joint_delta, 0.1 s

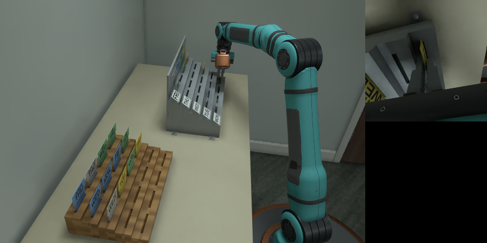R joints 66 22 83 3 82 -153, 387 -712 94, 0 14 -99, -100 6 0, 6. Base. Camera 473 739 812, 5 -82 -58, -99 -9 4

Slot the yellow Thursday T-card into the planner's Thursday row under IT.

R500499496500505500502 B500500500
